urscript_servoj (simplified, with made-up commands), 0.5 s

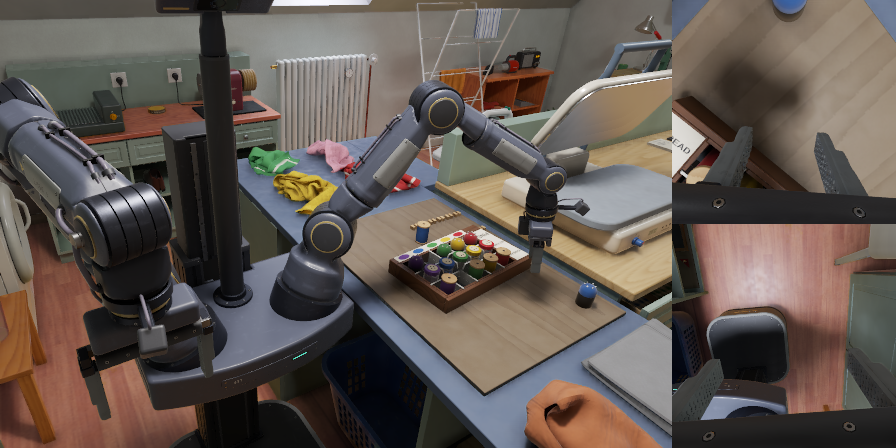R joints 6 1 17 97 -20 86 13, 371 -247 1136, 0 0 -100, 0 -100 0, 110. L joints 47 20 -19 82 1 54 -24, 286 653 964, 10 9 -99, 65 -76 0, 55. Torso joints 514. Base. Camera 813 -304 1598, -71 49 -50, 55 84 4
right: servoj([0.1000, 0.0181, 0.2884, 1.7003, -0.3492, 1.4957, 0.2297])
right: rq_move(0)
left: servoj([0.8185, 0.3454, -0.3319, 1.4266, 0.0155, 0.9494, -0.4185])
left: rq_move(128)
set_torso([0.514])
set_base([0.000, 0.000, 0.0000])

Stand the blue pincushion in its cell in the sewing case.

right: servoj([0.0998, 0.0173, 0.2886, 1.7010, -0.3494, 1.4964, 0.2299])
left: servoj([0.8421, 0.6869, -0.3293, 0.8413, 0.0774, 1.1904, -0.2566])
set_base([0.000, 0.000, -0.0003])
